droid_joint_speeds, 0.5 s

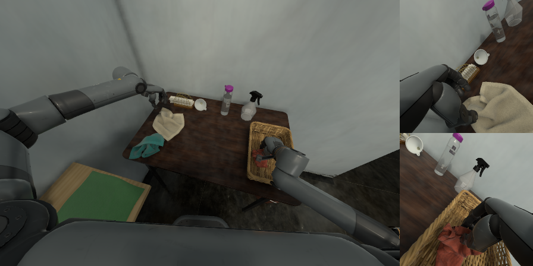R joints -13 66 -30 131 -3 -57 76, 459 -286 792, 16 -3 -99, 97 -17 17, 4, tips 15 38 123, 24 58 125, 6 58 125, -13 52 121. L joints 59 67 -66 92 82 -43 6, 675 246 878, -1 -1 -100, -85 53 0, 42, tips 17 -18 124, 26 -76 125, 6 -76 125, -15 -76 121. Torso joints 610. Base. Head 3 53. Camera 125 4 1357, 60 3 -80, 5 -100 0

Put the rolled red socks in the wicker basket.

[-0.40, -0.17, 0.02, -0.04, -0.86, 0.25, 0.34, 1.00, 0.000, 0.000, 0.000, 0.000, 0.000, 0.000, 0.000, 0.000, 0.000, 0.000, 0.000, 0.000, 0.00, 0.00, 0.00, 0.00, 0.00, 0.00, 0.00, 0.57, 0.000, 0.000, 0.000, 0.000, 0.000, 0.000, 0.000, 0.000, 0.000, 0.000, 0.000, 0.000, 0.000, 0.000, 0.000, 0.000, 0.00, 0.00]
